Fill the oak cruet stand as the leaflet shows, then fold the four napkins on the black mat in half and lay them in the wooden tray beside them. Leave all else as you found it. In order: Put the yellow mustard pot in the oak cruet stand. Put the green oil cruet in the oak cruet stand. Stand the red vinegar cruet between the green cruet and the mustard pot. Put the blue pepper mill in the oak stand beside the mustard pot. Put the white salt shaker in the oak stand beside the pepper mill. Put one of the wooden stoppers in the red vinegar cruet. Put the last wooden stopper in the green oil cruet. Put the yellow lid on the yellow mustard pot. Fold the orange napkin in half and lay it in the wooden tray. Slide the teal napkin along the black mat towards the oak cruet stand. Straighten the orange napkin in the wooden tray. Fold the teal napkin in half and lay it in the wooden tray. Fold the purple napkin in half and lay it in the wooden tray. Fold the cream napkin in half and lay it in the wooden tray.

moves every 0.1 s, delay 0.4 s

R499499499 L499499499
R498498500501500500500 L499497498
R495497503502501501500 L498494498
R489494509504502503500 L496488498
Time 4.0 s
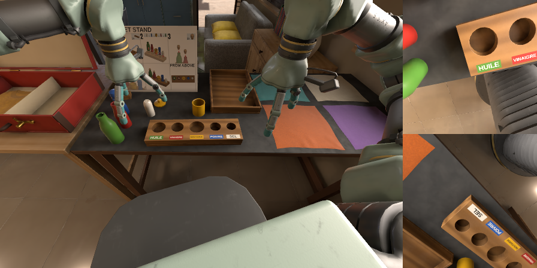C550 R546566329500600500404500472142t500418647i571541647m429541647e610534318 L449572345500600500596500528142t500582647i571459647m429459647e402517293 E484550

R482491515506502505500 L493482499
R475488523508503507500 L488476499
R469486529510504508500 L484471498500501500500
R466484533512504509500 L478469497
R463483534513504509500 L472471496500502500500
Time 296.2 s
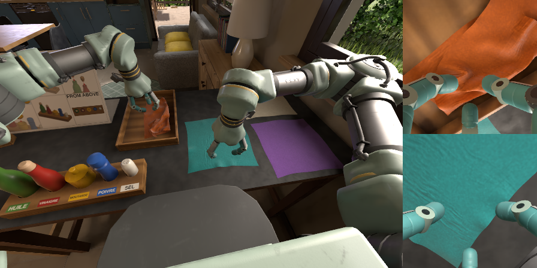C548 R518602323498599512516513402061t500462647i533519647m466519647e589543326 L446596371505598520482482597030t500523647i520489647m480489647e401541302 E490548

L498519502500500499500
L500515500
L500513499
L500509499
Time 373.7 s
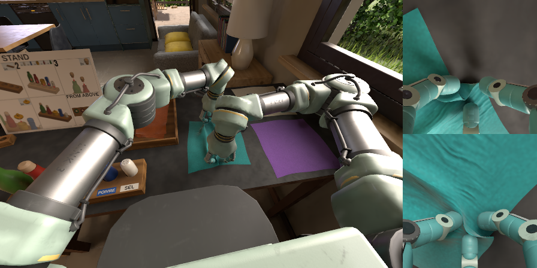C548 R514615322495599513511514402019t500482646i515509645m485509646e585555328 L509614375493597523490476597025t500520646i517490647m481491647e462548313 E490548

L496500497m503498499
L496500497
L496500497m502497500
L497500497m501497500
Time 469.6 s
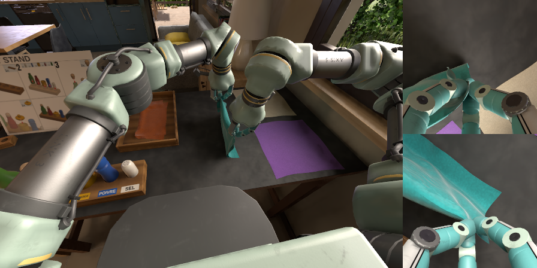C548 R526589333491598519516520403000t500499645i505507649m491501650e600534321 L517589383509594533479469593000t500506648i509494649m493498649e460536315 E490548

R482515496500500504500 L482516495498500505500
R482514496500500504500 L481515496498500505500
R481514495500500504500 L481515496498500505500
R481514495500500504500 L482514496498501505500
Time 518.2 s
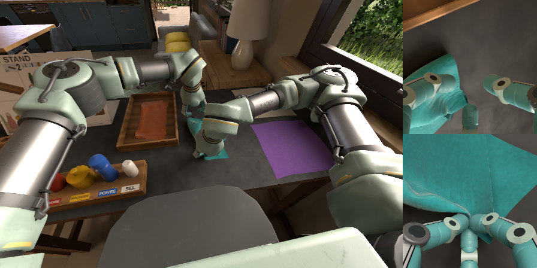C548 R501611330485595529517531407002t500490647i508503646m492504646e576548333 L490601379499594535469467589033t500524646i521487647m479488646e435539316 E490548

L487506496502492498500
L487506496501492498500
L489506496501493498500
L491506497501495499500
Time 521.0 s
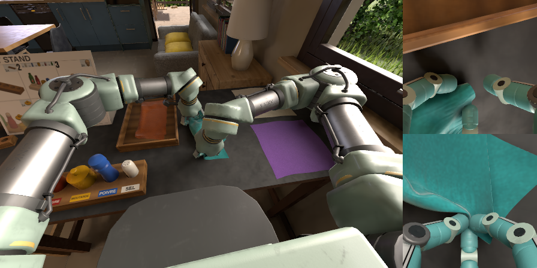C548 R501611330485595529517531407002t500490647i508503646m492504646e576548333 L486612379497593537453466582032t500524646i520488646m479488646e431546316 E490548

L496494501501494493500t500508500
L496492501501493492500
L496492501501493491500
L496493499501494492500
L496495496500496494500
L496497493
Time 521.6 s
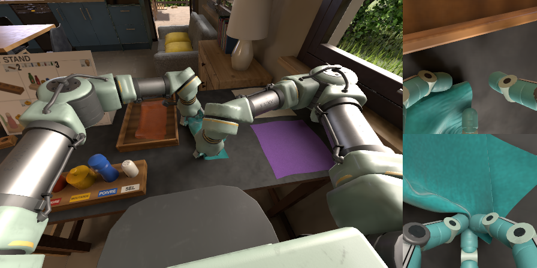C548 R501611330485595529517531407002t500490647i508503646m492504646e576548333 L485611379500592538448467579048t500532646i527484646m473484646e428547316 E490548

L495499492
L496499491
L496500491
L497500491
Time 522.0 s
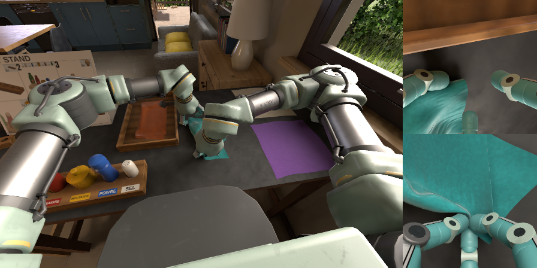C548 R501611330485595529517531407002t500490647i508503646m492504646e576548333 L484610379505592539441471575050t500533646i528483646m471483646e424548315 E490548

L499500490
L501501490
L502501490
L502501491
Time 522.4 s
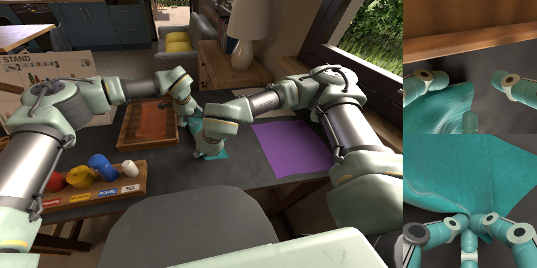C548 R501611330485595529517531407002t500490647i508503646m492504646e576548333 L483610377505592539440472575050t500533646i528483646m471483646e422548314 E490548

L502501491
L502501491
L502501492
L504501494
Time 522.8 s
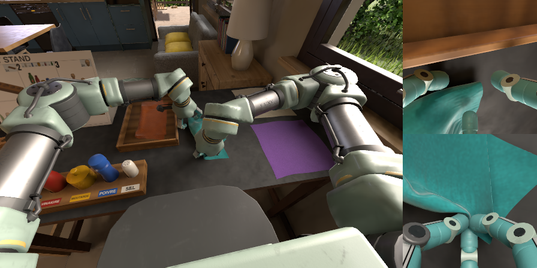C548 R501611330485595529517531407002t500490647i508503646m492504646e576548333 L483611374505592539440472575050t500533646i528483646m471483646e421548314 E490548

L505500496
L506499498
L507499499i501500501
L507499500
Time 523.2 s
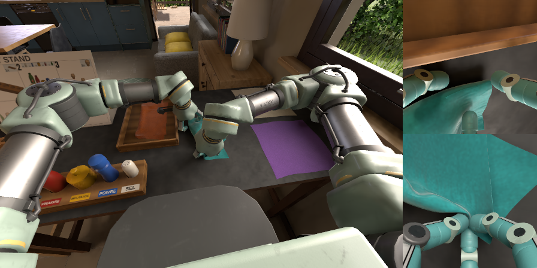C548 R501611330485595529517531407002t500490647i508503646m492504646e576548333 L484611371505592539440472575050t500533646i528483646m471483646e421548314 E490548

L508499500
L507499500
L507499500i500498501
L506499499
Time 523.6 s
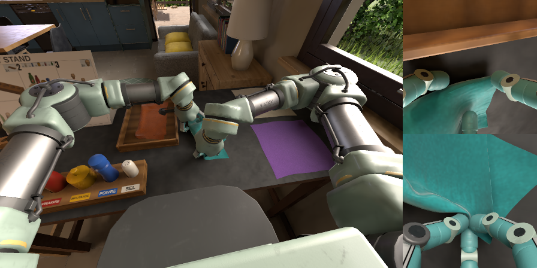C548 R501611330485595529517531407002t500490647i508503646m492504646e576548334 L486611371505592538440472575050t500533646i529484646m471483646e423548314 E490548

hold
hold
Li500497500
hold
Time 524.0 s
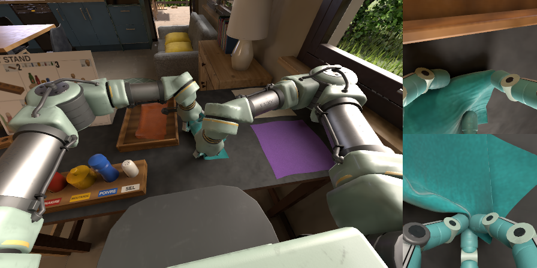C548 R501611330485595529517531407002t500490647i508503646m492504646e576548334 L488611372505592538440472575050t500533646i529485647m471483646e425548315 E490548

Li500496500
Li500497501
L500498499501501501500t500495500i496501500m504502500
L499495499500502502500i496502500
L499492498500505504500
L498489498500507505500i497502500
L498489498500507505500t500495498i493505497m506504498
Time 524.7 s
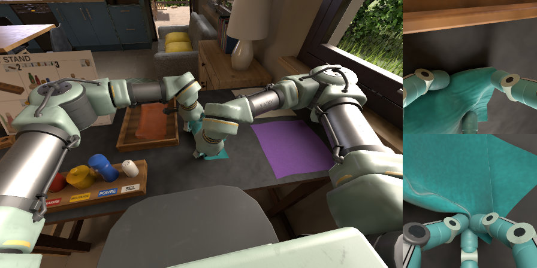C548 R501611330485595529517531407002t500490647i508503646m492504646e576548333 L489611371505592538441472575050t500533646i528484646m471483646e425548315 E490548

L500489500500507505500t500498500i498501500m502501500
L502491503t500501501i501499501m500500501
L505492507
L508494509
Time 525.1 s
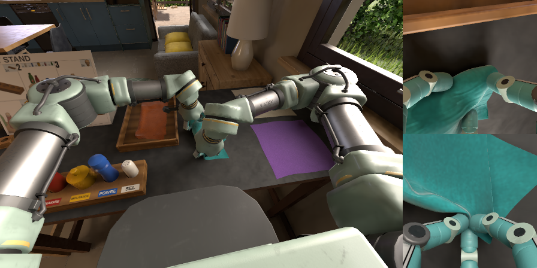C548 R501611330485595529517531407002t500490647i508503646m492504646e576548333 L489609371503592538446469578041t500528646i524486646m475485646e426545315 E490548

L509494510i501500500
L509495510
L509495510
L508497509
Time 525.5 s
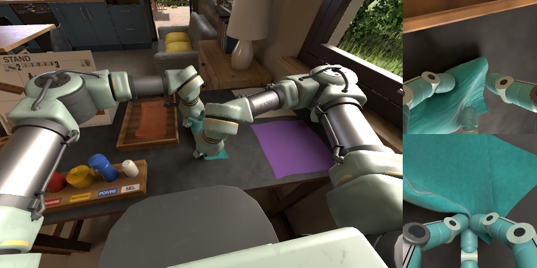C548 R501611330485595529517531407002t500490647i508503646m492504646e576548334 L490607373502593538451468581039t500528647i523486647m476486647e429543316 E490548

L507499507
L505501505
L504503503
L503505502
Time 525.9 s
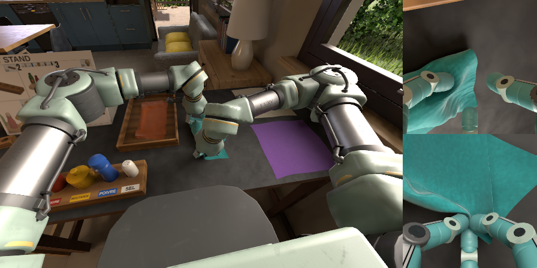C548 R501611330485595529517531407002t500490647i508503646m492504646e576548333 L493606376501593538451468581040t500528647i524486647m476486647e433543316 E490548

L503506501
L502507501
L502507501
L502507501
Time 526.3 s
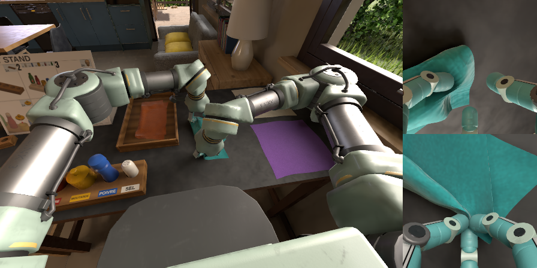C548 R501611330485595529517531407002t500490647i508503646m492504646e576548333 L495607378502593538451468581040t500528647i524486647m476486647e436544317 E490548

L503506502
L503506502
L504505502
L505504501
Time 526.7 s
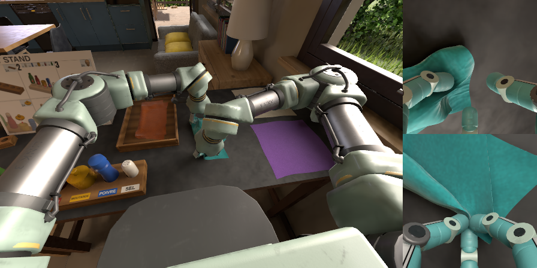C548 R501611330485595529517531407002t500490647i508503646m492504646e576548333 L496609379502593538451468581040t500528647i524486647m476486647e438546317 E490548

L508502501
L509501501
L511500501
R499499499 L511500501i501497501
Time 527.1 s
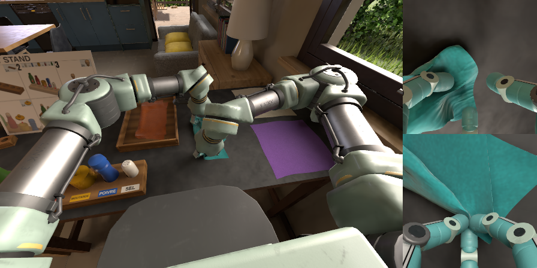C548 R501611330485595529517531407002t500490647i508503646m492504646e576548333 L497611380502593538451468581040t500528647i524487647m476486647e440548317 E490548

L512500501
L511500501
L512500501i501496501
L511500501i500496501
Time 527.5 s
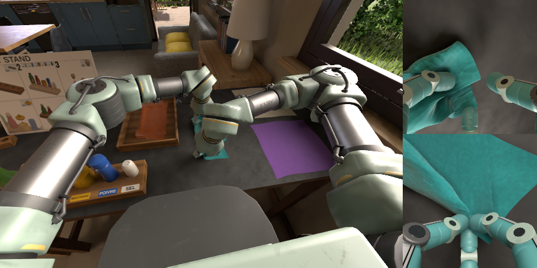C548 R501611330485595529517531407002t500490647i508503646m492504646e576548334 L500612381501593538451468581039t500528647i524488646m476486647e443548317 E490548

L512500501
L511499501i500496501
L509497500i500496501
L506495500i500496501
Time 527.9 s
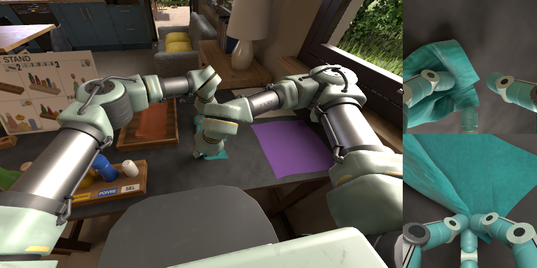C548 R501611330485595529517531407002t500490647i508503646m492504646e576548334 L504612382501593538451468581040t500528647i525488646m476486647e448549317 E490548

L504491499
L501488499
L500487499
L499487499i500502500
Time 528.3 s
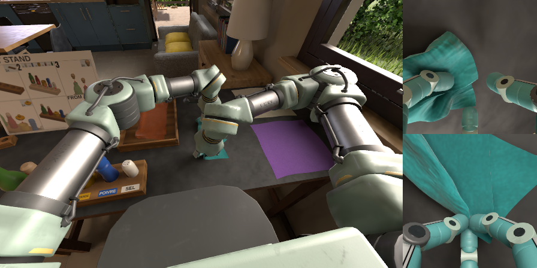C548 R501611330485595529517531407002t500490647i508503646m492504646e576548334 L507612382501593538451468581040t500528647i524486647m476486647e451549317 E490548

L499487499
L496488498
L491490497
L486492496
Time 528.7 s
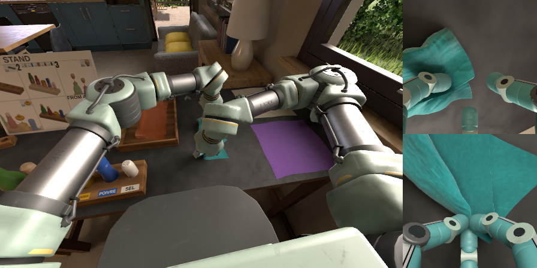C548 R501611330485595529517531407002t500490647i508503646m492504646e575548333 L508609382502593538451468581041t500528647i524483647m476486647e451547317 E490548

L483493496
L483493496
L482493497
L482493497
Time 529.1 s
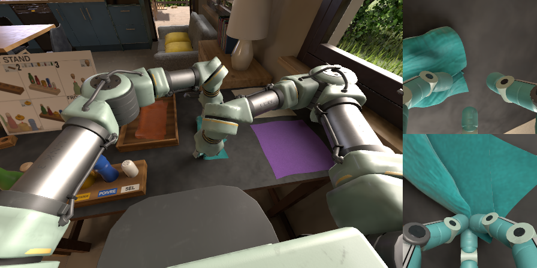C548 R501611330485595529517531407002t500490647i508503646m492504646e575548333 L507605382502592538451468581040t500528647i524485647m476486647e449544317 E490548

L482494496
L483494496
L485495496
L488495497
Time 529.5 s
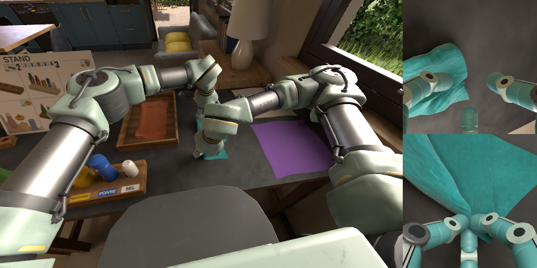C548 R501611330485595529517531407002t500490647i508503646m492504646e576548333 L501604382502592538451468581040t500528647i524485647m476486647e443543317 E490548

hold
hold
hold
hold
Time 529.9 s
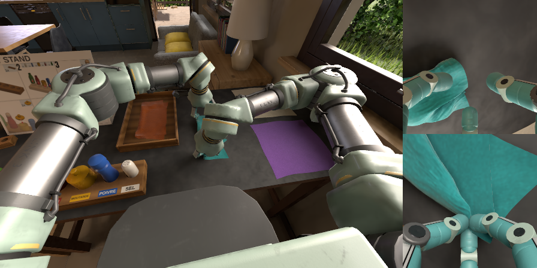C548 R501611330485595529517531407002t500490647i508503646m492504646e576548333 L496602381502592538451468581040t500528647i524485647m476486647e438542316 E490548

L499500499500502501500t500507500i506497500m493496500
L500501500500503503500t500513500i511494500m489493500
L501502501500505504500i510495499
L502502501500506505500
L502502501500506506500
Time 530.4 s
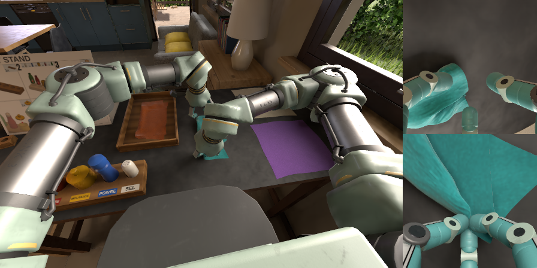C548 R501611330485595529517531407002t500490647i508503646m492504646e576548333 L495602381502593538451468581043t500529647i525485647m475485647e437541316 E490548

L501502501500506506500
L501502501500506506500
L501502501499506506500
L502502501499506506500
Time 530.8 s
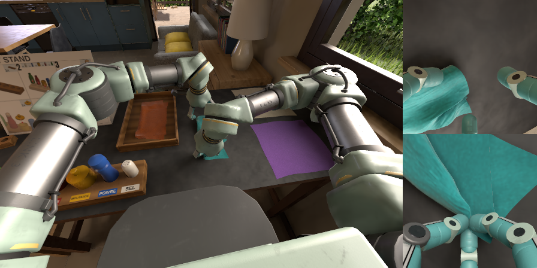C548 R501611330485595529517531407002t500490647i508503646m492504646e576548333 L496603381499593538458465584065t500541647i535480646m465479647e440541317 E490548

L501503501499506505500
L500505500
L500506499
L499507499
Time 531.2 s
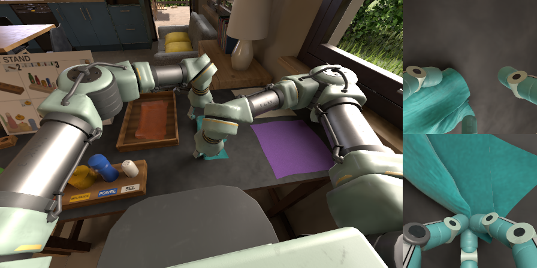C548 R501611330485595529517531407002t500490647i508503646m492504646e576548333 L496604382495593537466464587065t500541647i535480646m465479647e444541317 E490548

L499508499
L499508499
L499508498
L499508498
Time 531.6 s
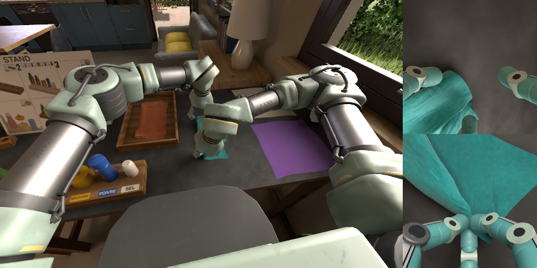C548 R501611330485595529517531407002t500490647i508503646m492504646e576548333 L496606382494593537471463588065t500541647i535480646m465479647e445542317 E490548

L499508498
L499507499
L499505499
L499503499
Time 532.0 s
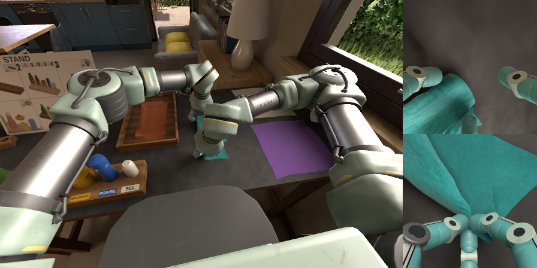C548 R501611330485595529517531407002t500490647i508503646m492504646e576548333 L496609382494593537471463588065t500541647i535480646m465479647e445544317 E490548

hold
hold
hold
Li501499501
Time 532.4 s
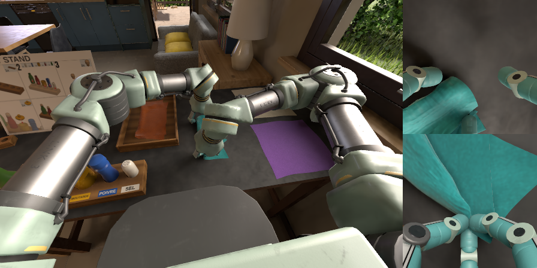C548 R501611330485595529517531407002t500490647i508503646m492504646e576548333 L496612383494593537470463588065t500541647i535480646m465479647e446545317 E490548

Lt500491500i493504501m507505500
L500500498t500487500i490506501m511507500
Lt500487500i490506500m511507500
L500500497t500493499i495503499m505503499
L499500497t500498499i498501499
L498499496t500495498i494503498m506503498
Lt500499500i497501500m502501500
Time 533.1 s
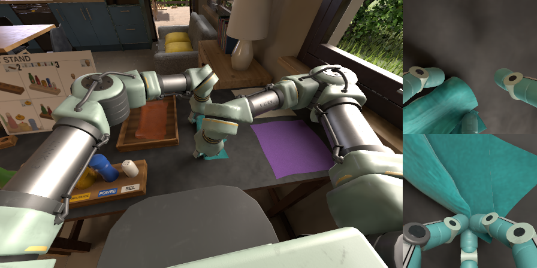C548 R501611330485595529517531407002t500490647i508503646m492504646e576548334 L496612383494593536471463588049t500532647i529484647m472484647e446546317 E490548

L499499497t500498499i497501499m503502499
L499499497t500494499i493504498m507504498
L499500496t500499500i499501500m501501500
Lt500496499i495503498m505503498
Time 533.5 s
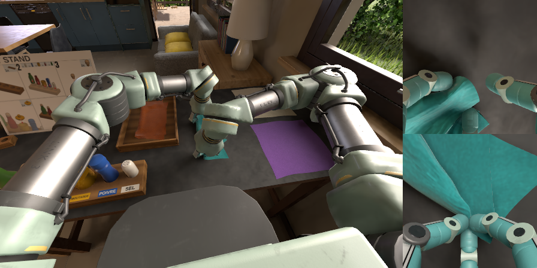C548 R501611330485595529517531407002t500490647i508503646m492504646e576548333 L496612382494593537471463588037t500526646i523487646m477487646e445546317 E490548

Lt500504502i504498502m496498502
L500499497i503498502
Lt500504501
hold
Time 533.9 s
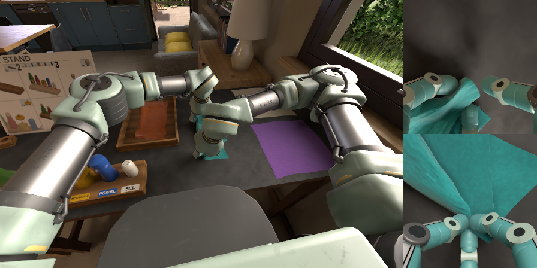C548 R501611330485595529517531407002t500490647i508503646m492504646e576548333 L496613381494593537471463588028t500522645i519489645m481489645e444546317 E490548

hold
Li502498500m499498500
hold
L499499499
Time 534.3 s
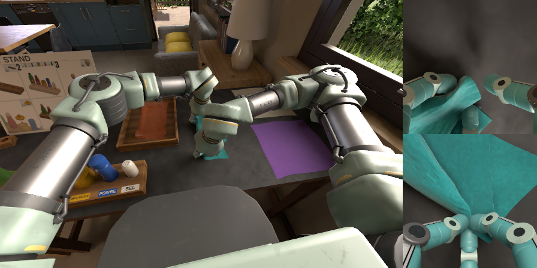C548 R501611330485595529517531407002t500490647i508503646m492504646e576548333 L496613381494593537471463588035t500526646i522488646m478488646e444546317 E490548

L498498499501499497500i502498501
L498496499501497493500m499499501
L497494499502496490500m499499501
L497493500502496487500
L497493500502495486500m501501500
L497493501502495486500i499501500
L497493500502496487500
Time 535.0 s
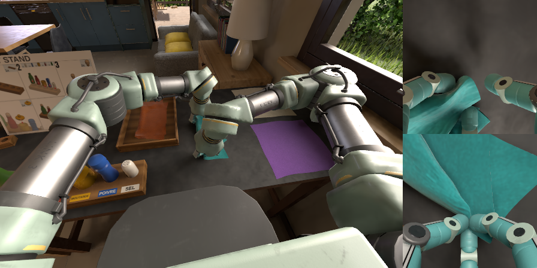C548 R501611330485595529517531407002t500490647i508503646m492504646e576548334 L496612381497593537468464587037t500526646i523487646m477487647e441546317 E490548

L498494500501496488500
L498495499
hold
L499498499501500498500
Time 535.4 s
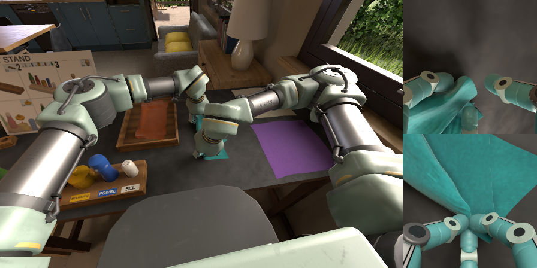C548 R501611330485595529517531407002t500490647i508503646m492504646e576548333 L496611381509591539458467585037t500526646i523486647m477487647e433549316 E490548

hold
hold
L499498499500500500500
L499499498t500496500i495503500m505503500
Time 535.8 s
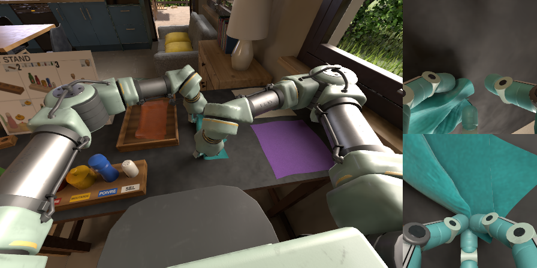C548 R501611330485595529517531407002t500490647i508503646m492504646e576548333 L496610381515590540453471583036t500526646i523487647m478487647e430551316 E490548

L499499497500500499500
Lt500496501i495503500m505503500
L498500496500500498500t500498500i499501499m501501499
L497500496500500498500t500496499i495503498m505503498
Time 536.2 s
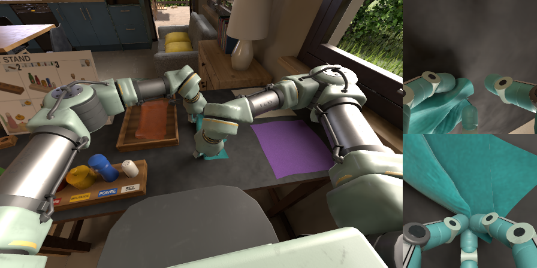C548 R501611330485595529517531407002t500490647i508503646m492504646e576548333 L496610382516590541453471583035t500525646i522487647m478488647e430551316 E490548

L497500496t500497500i499501500m501501500
L498500497500500501500t500496498i495503498m505503498
L500501498500501505500t500493497i491505496m509505496
L502502498500502508500t500500501i501499501m499499501
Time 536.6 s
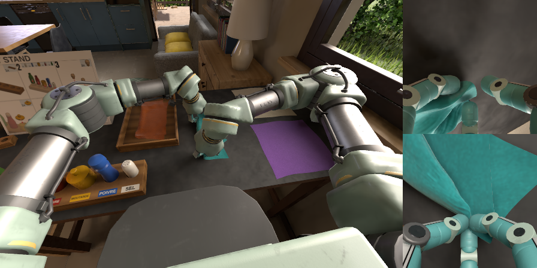C548 R501611330485595529517531407002t500490647i508503646m492504646e576548333 L495610381517590541452471583024t500521646i517490646m483490646e428552316 E490548

L503502499499503511500t500502502
L502502499499503512500t500504502
L503502499498503513500
L502502499498503512500
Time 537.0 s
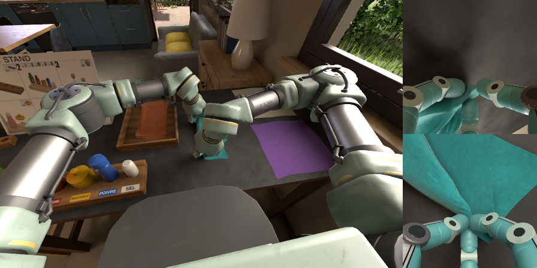C548 R501611330485595529517531407002t500490647i508503646m492504646e576548333 L495611380514590540454470584011t500515644i511494644m489494644e430551316 E490548

L502502499498503511500
L501501499499502509500
hold
hold
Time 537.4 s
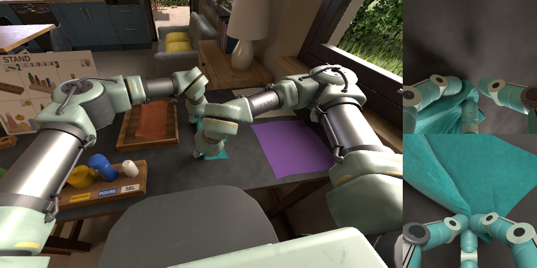C548 R501611330485595529517531407002t500490647i508503646m492504646e576548333 L496612380503592538462466586021t500519647i516491647m484491647e437548317 E490548

hold
hold
L499499498t500495500i495503500m505503500
L500499498500501501500
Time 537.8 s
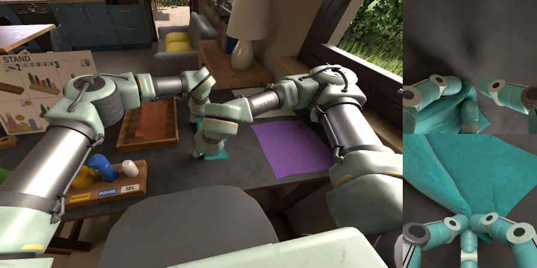C548 R501611330485595529517531407002t500490647i508503646m492504646e576548333 L496613381497593537466464587022t500519646i516490647m484491647e442546317 E490548

L500499497t500495500i495503500
L500499497500501502500t500498499i496502498m504502498
L499499497500501502500t500495498i492504496m508504496
L499499497t500499500i499500500m501500500
L499499497500501502500m499499501
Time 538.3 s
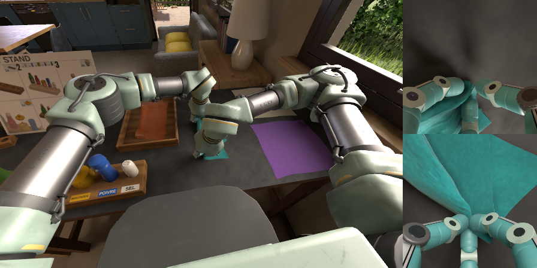C548 R501611330485595529517531407002t500490647i508503646m492504646e576548333 L496613380496593537467464587012t500514647i512493647m488493647e442546317 E490548

L499500496t500499500i498501500m501501500
L499500496500502502500t500500501i501500501m498499501
hold
hold
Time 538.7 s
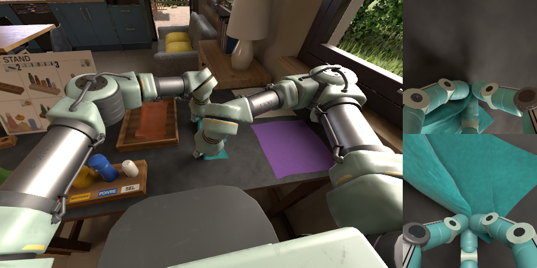C548 R501611330485595529517531407002t500490647i508503646m492504646e576548333 L496613380495593537468463587007t500512646i509494646m491494646e443546317 E490548

hold
Li494503497m505503498
hold
hold
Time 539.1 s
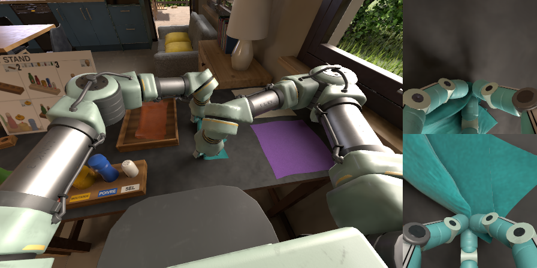C548 R501611330485595529517531407002t500490647i508503646m492504646e576548333 L496613379494593537470463588008t500512647i510494647m489494647e443545317 E490548

Lm505502498
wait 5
R500497499 L499496499
R500495499499501500500 L500494499500501500500
R501493499 L500491500
R502491499499501499500 L500488500500502500500
R502490499499501499500 L500487500500502500500
